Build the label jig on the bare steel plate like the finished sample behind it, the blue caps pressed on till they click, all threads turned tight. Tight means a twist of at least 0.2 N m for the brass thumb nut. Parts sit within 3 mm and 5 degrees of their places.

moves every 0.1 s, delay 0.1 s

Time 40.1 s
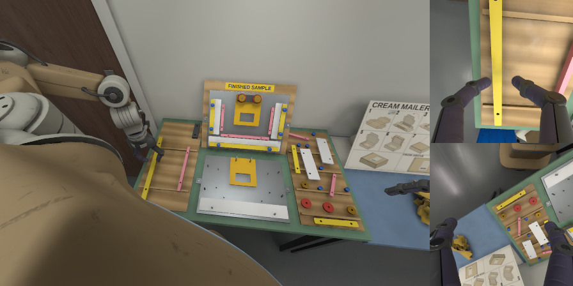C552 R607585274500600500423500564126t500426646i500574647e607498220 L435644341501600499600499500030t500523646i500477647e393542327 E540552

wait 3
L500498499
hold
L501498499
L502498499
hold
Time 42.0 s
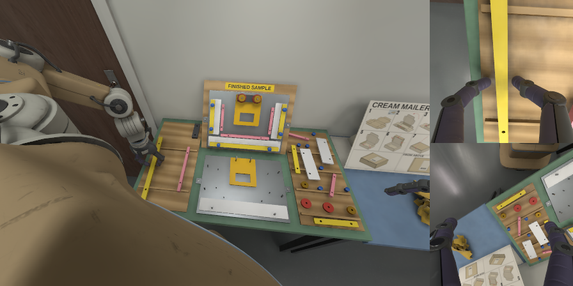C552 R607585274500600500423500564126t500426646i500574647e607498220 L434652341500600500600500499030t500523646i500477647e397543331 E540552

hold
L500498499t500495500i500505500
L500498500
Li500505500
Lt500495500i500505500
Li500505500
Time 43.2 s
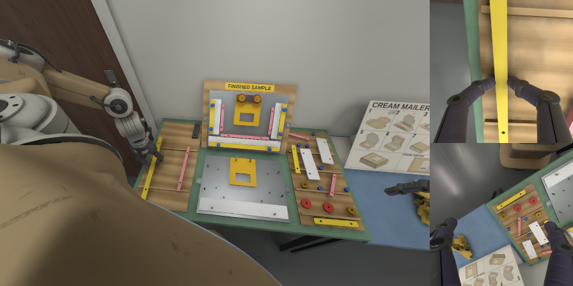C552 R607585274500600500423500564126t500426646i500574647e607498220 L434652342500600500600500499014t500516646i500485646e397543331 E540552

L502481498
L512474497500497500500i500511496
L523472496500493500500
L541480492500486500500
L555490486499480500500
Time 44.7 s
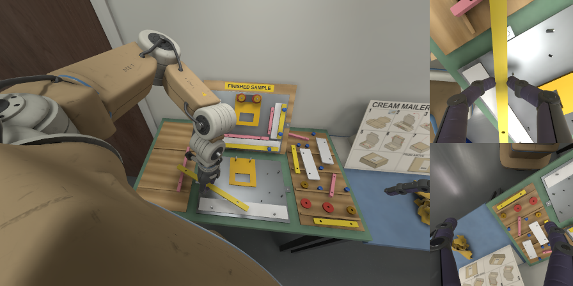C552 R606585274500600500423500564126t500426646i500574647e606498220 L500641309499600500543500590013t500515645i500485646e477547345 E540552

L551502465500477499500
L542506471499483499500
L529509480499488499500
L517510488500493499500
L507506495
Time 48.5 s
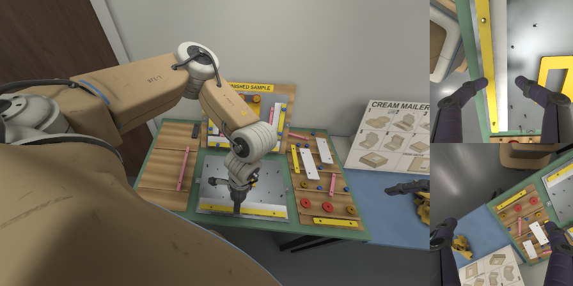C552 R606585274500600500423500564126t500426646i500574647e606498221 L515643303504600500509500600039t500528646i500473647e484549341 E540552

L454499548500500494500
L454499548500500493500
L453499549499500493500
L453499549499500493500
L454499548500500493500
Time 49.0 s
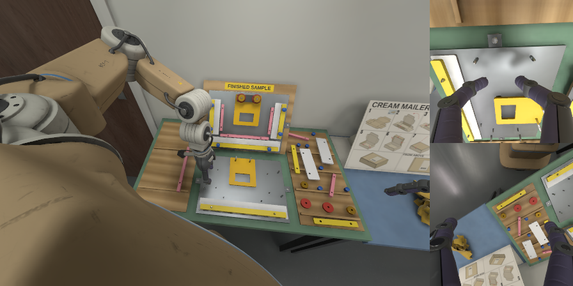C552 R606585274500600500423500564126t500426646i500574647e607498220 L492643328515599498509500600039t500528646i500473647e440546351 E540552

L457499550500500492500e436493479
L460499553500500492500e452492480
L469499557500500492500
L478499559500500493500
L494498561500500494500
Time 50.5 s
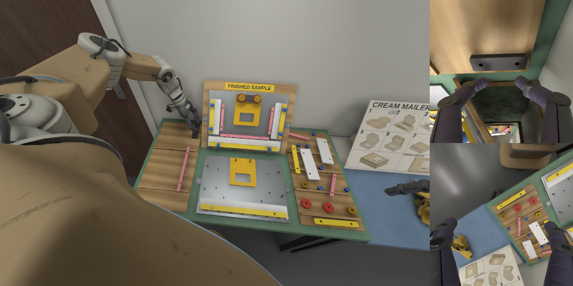C552 R606585273500600500423500564126t500426646i500574647e607498220 L478646391539592496510500600039t500528646i500473647e432549349 E540552

hold
hold
L500497498
L501497497
hold
hold
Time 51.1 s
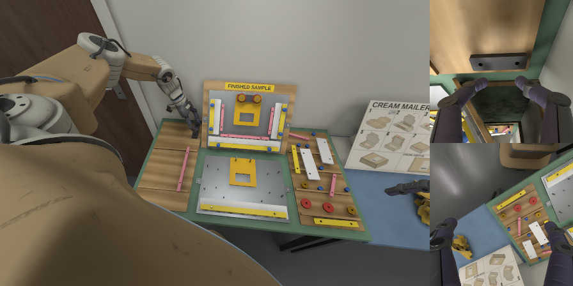C552 R607585273500600500423500564126t500426646i500574647e607498220 L478646391539592496510500600039t500528646i500473647e431549349 E540552

hold
L503501497501500505500
L506504496501500509500
L510507495501500513500
L510509496501500513500
L507510497501500509500
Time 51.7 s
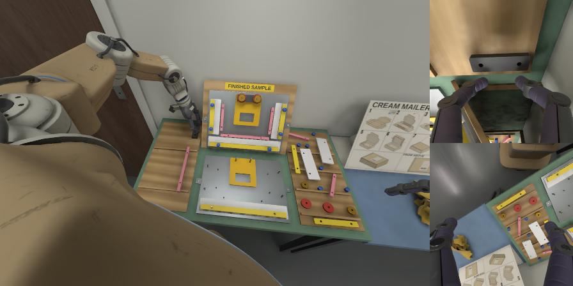C552 R607585273500600500423500564126t500426646i500574647e607498220 L480649390526596497510500600039t500528646i500473647e441549350 E540552

L502509497
L496505498
L494501498
L493498499
L493498499
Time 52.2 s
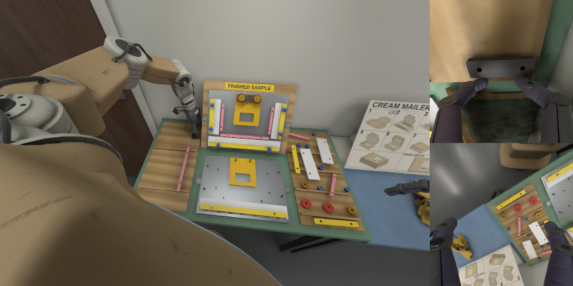C552 R606585273500600500423500564126t500426646i500574647e607498220 L480653390521598498510500600039t500529646i500473647e443551350 E540552

L493498499t500500501i500499500
L492498499
L492498499
L493498499
L493498499
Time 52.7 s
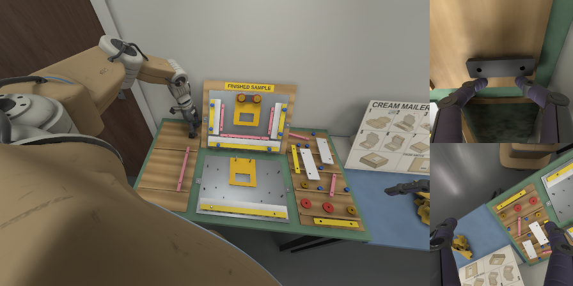C552 R606585273500600500423500564126t500426646i500574647e607498220 L476652390521598498510500600040t500528646i500472647e440551350 E540552

L493497499
L495492498
L498486498
L495485498
L490486499
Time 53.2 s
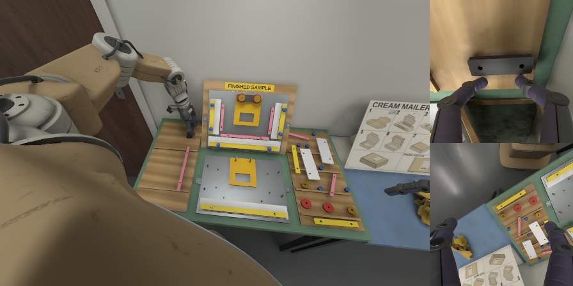C552 R606585273500600500423500564126t500426646i500574647e607498220 L474649391521598498510500600040t500528647i500472647e437548350 E540552

L491491499
hold
hold
hold
L500491498t500494500i500505500
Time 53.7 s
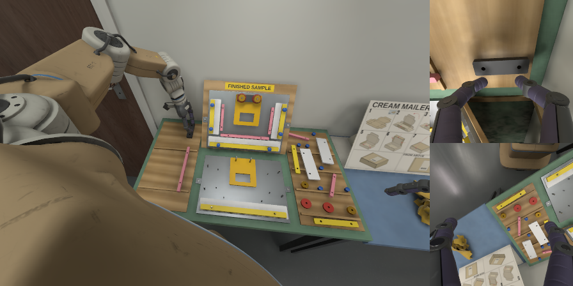C552 R607585273500600500423500564126t500426646i500574647e607498220 L471647391521598498510500600040t500528647i500472647e435547350 E540552

L500483496500501501500
L499479488501506501500t500494499i500505500
L499480478501513502500t500496499i500505500
L498486468501522503500i500503499
L497494462500530504500t500492498i500511497
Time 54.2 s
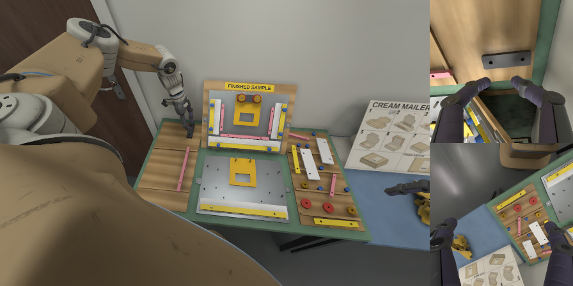C552 R606585273500600500423500564126t500426646i500574647e607498220 L471639385519598497522499598027t500521646i500478647e429540349 E540552

L497498460501534505500t500498500i500504499
L497498461502535504500t500493498i500512497e495499500
L498498463503535504500t500503501i500497502
L497499464503535504500
L497499465503535503500
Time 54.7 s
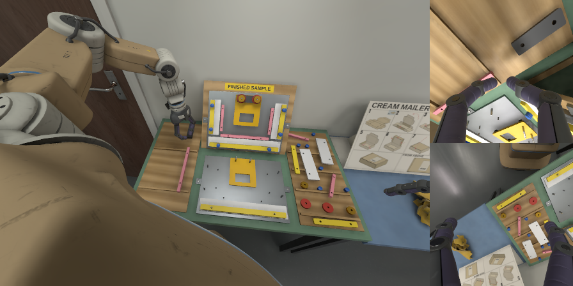C552 R607586274500600500423500564126t500426646i500574647e607499220 L469640368509599492569499572012t500515644i500487644e425539348 E540552

L497498464503535503500
L498499462504535502500e499503500
L498500462504534501500e497505499
L497502464503529501500
L497505467503523501500
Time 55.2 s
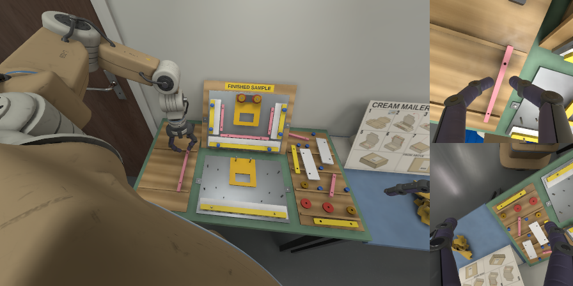C552 R606585274500600500423500564126t500426646i500574647e607498220 L468639348500600498599500512022t500519646i500481647e423539348 E540552

L498508475502516500500
L499508483501511500500
L499504492
hold
hold
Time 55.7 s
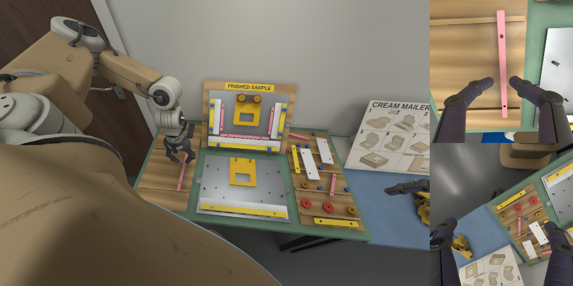C552 R606585274500600500423500564126t500426646i500574647e607498220 L467643339499600500599501490022t500519646i500481647e424541348 E540552

hold
hold
hold
L501499500
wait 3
L501503504501500499500
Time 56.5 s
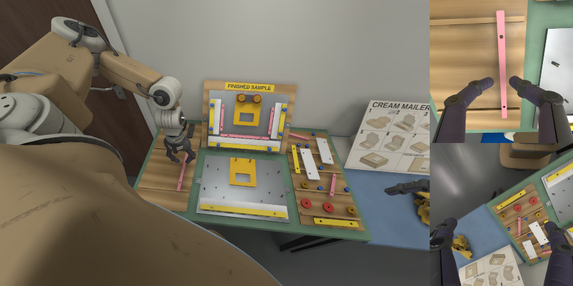C552 R606585274500600500423500564126t500426646i500574647e607498220 L467643340499600500600501490022t500519646i500481647e425541348 E540552

L503507509502500499500
L502510509
L502512505
L501513502
L500511500e501512499
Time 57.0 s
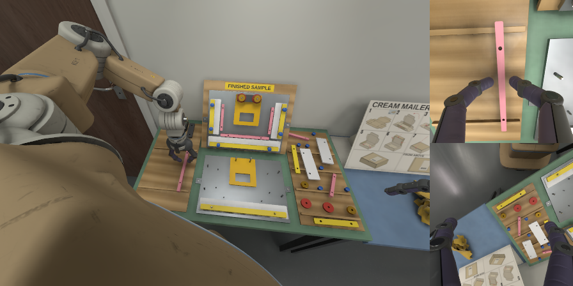C552 R606585274500600500423500564126t500426646i500574647e607498220 L468649343500600502600500490022t500519646i500481647e426544348 E540552

L500506499e500509499
hold
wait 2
Lt500496500i500505500
hold
L500498500t500496500i500505500
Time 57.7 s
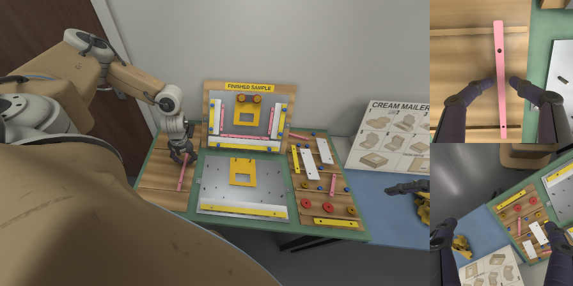C552 R606585274500600500423500564126t500426646i500574647e607498220 L468651343500600502600500490018t500518646i500483647e426547348 E540552

Lt500496500i500505500
Lt500496500i500505500
L500499498t500496500i500505500
Lt500501500i500502499
Lt500497499i500506497
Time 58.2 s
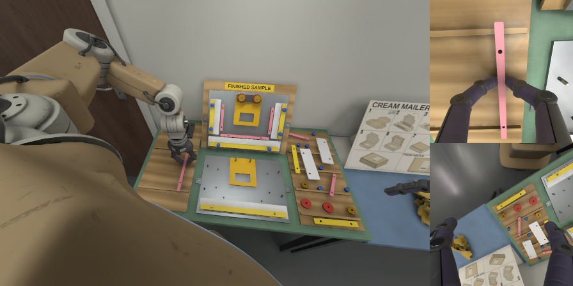C552 R606585274500600500423500564126t500426646i500574647e607498220 L468651344500600502600500490008t500513646i500488647e426547348 E540552

Lt500494497i500511495
L500497499t500491496i500512494
L500490499i500512495
L502483498501499500500
L509480493501495500500
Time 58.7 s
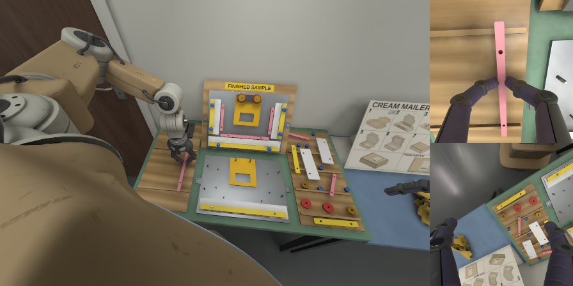C552 R606585274500600500423500564126t500426646i500574647e607498220 L468649344500600502600500490006t500512645i500490646e425546348 E540552

L518481486500490500500
L531487478499482500500
L540494472499474500500
L545498469499467500500
L545499468499463500500e560506501
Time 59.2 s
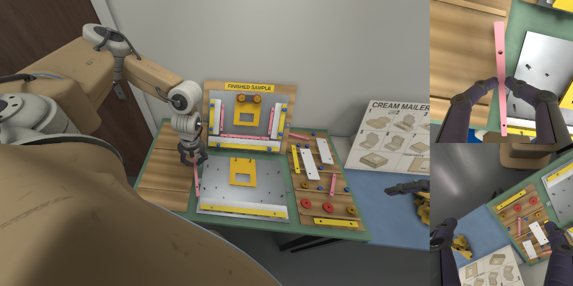C552 R607585274500600500423500564126t500426646i500574647e607498220 L482643334500600502598499520006t500512645i500490646e437545351 E540552

L543498470499462500500
L541498471500461500500
L541498471499461499500
L540498472499462499500e547504486
L541499471499463499500e550499482
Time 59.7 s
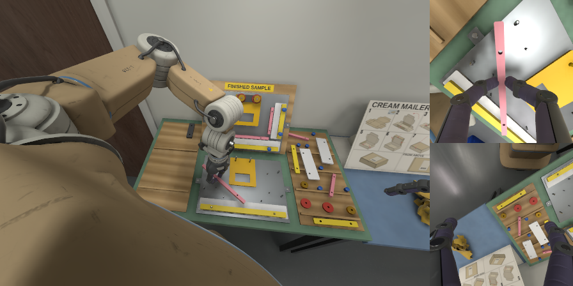C552 R606585274500600500423500564126t500426646i500574647e606498220 L503643320500600500564500577006t500512645i500490646e464549349 E540552

L543500470500464499500
L540503472500469499500
L534506476500476499500e535508477
L523509484500484499500e526502482
L514509490500490499500
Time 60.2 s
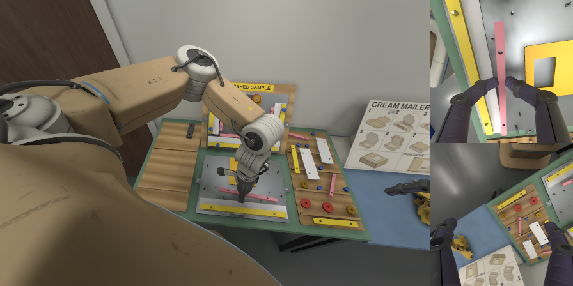C552 R606585274500600500423500564126t500426646i500574647e606498220 L523645307500600500516500599006t500512645i500490646e487551338 E540552

L506506495
hold
hold
hold
hold
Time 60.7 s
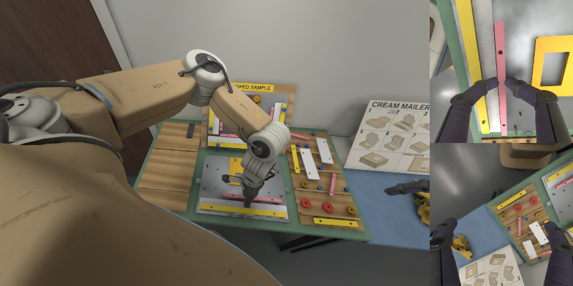C552 R606585274500600500423500564126t500426646i500574647e606498220 L526648305501600500510500599006t500512645i500490646e491552335 E540552

hold
L497499500
hold
hold
hold
L491499500
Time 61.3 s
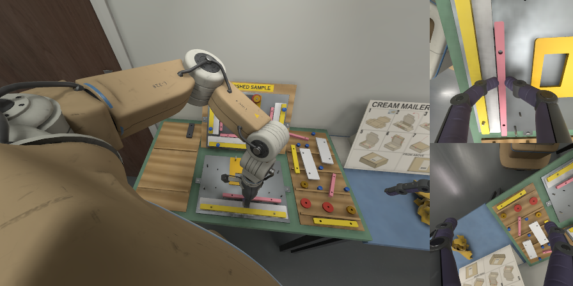C552 R606585274500600500423500564126t500426646i500574647e606498220 L526648305501600500510500599006t500512645i500490646e490552335 E540552

L484499501500499498500
L480499502
L481499502499500498500
L487499501
hold
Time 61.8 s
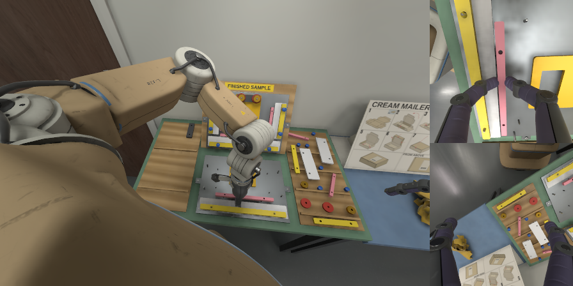C552 R606585274500600500423500564126t500426646i500574647e607498220 L518648306503600499510501600006t500512645i500490646e484552340 E540552

hold
L500499499
hold
hold
L499501499501500499500
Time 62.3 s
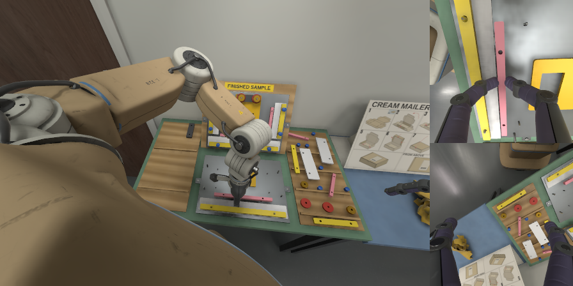C552 R606585274500600500423500564126t500426646i500574647e606498220 L518648306503600499510501599006t500512645i500490646e484552340 E540552

L499503500
L499504499
L500503500
L500503500
L499503500
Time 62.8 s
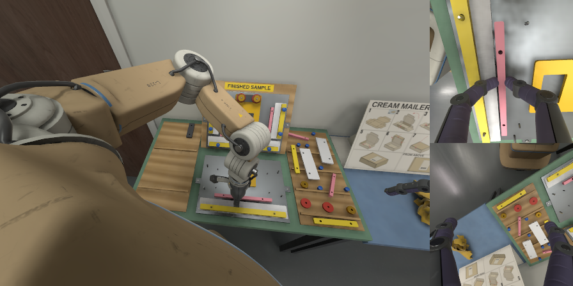C552 R606585274500600500423500564126t500426646i500574647e606498220 L518650306504600500510500600006t500512645i500490646e484554340 E540552

L499502499
L499501499
hold
hold
hold
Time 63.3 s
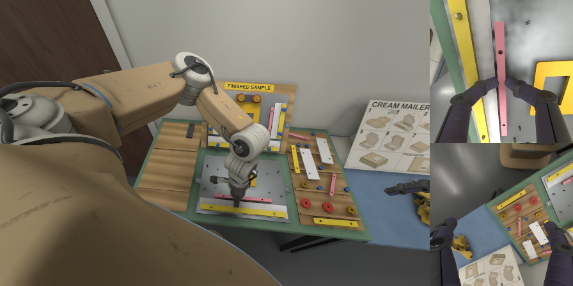C552 R606585274500600500423500564126t500426646i500574647e606498220 L518651306504600500510500599006t500512645i500490646e484555339 E540552

L499498499t500496498i500506498
Lt500501500i500501500
L499497499t500502500i500498500
L499496499t500504500i500496500
L499490500t500510500i500488500
L497483501500499500500t500515500i500484500
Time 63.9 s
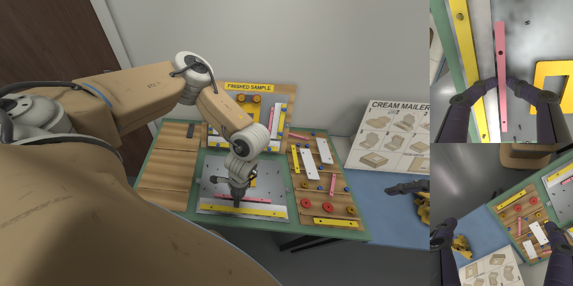C552 R606585274500600500423500564126t500426646i500574647e606498220 L518650306504600500510500599012t500516645i500487646e484554340 E540552

L487480508500493500500t500511500
L475482518500486500500
L462489528500476500500i500497500e459489521
L454495534500468501500
L453499533499464501500
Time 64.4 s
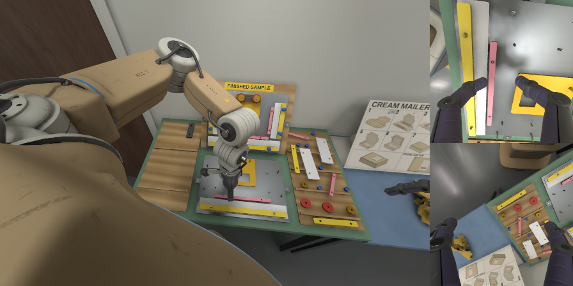C552 R606585274500600500423500564126t500426646i500574647e606498220 L509643313504600501490499600040t500529645i500472646e473549346 E540552

L455499532499463501500
L457499531499462501500
L458499531500461501500
L458499531500460501500
L458499531499462501500e450493495
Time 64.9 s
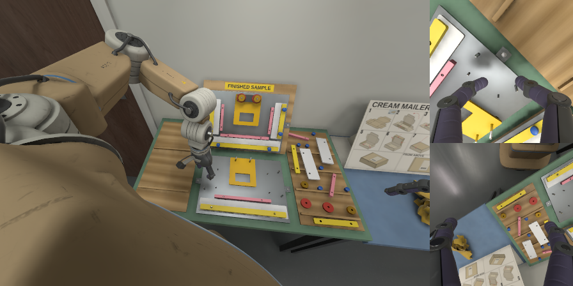C552 R606585274500600500423500564126t500426646i500574647e607498220 L484643332502600501426500567040t500529645i500472646e439547351 E540552

L454499534499462501500e450491491
L452499537499465500500
L452498541500473500500
L454498547500481500500
L468498554500490501500
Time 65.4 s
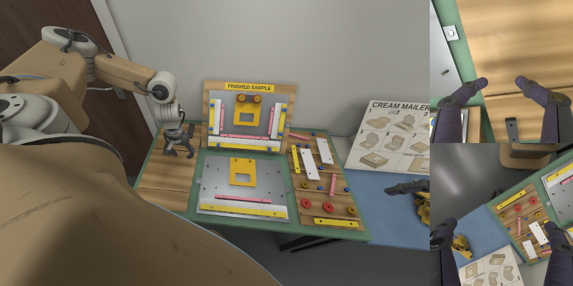C552 R607585274500600500423500564126t500426646i500574647e607498220 L461643351501600500401501514040t500529645i500472646e414544344 E540552

L484499560
L508498560
L525498557e553501519
L534498552
L534499546
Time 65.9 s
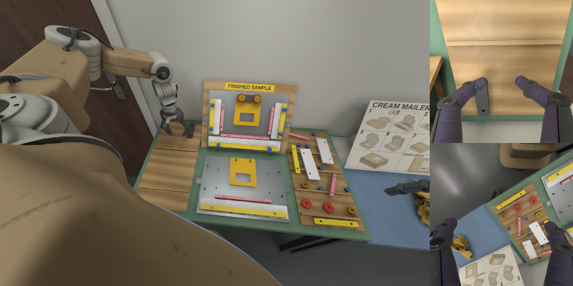C552 R607585274500600500423500564126t500426646i500574647e607498220 L458644378501600499400501508040t500529645i500472646e425544348 E540552

L526502532
L517505519
L509503508
hold
hold
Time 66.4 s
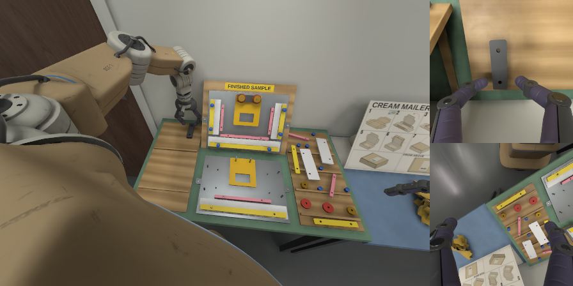C552 R606585273500600500423500564126t500426646i500574647e607498220 L469646395500600499400500508040t500529645i500472646e448549351 E540552

hold
hold
hold
L502498496
hold
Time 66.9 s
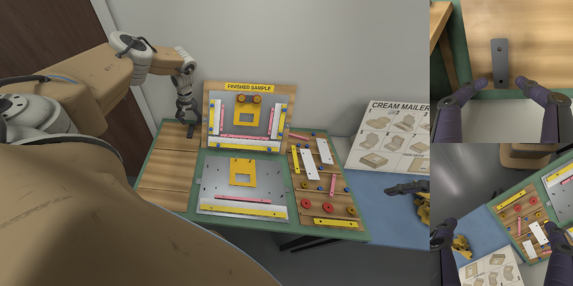C552 R606585273500600500423500564126t500426646i500574647e607498220 L469646394500600500400500508040t500529645i500472646e448549351 E540552

hold
L500498497
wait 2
L499501498
L499507498
L500511497
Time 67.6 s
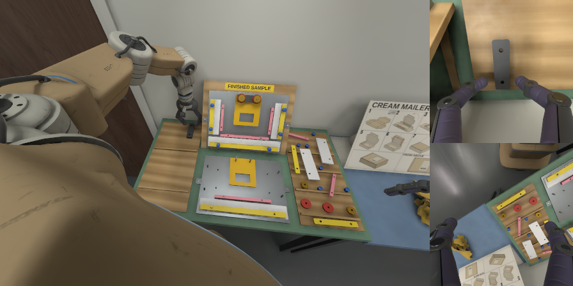C552 R606585273500600500423500564126t500426646i500574647e607498220 L469646394500600500400500508040t500529645i500472646e448549351 E540552

L500512498
L499511498
L500510498
L500506497
L500502497
